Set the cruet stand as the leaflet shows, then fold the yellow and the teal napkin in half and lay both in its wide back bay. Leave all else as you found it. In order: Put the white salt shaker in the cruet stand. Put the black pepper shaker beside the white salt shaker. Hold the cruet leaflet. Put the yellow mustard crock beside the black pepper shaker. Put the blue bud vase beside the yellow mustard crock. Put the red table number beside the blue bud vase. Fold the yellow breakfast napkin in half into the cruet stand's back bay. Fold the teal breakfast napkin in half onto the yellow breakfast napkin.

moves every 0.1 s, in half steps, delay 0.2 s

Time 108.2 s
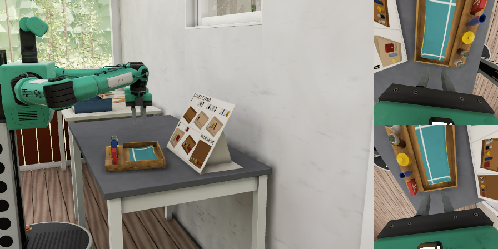C512 R450588659500600501598500518030e390544588 L441588711500600500401500483030e404549795

done
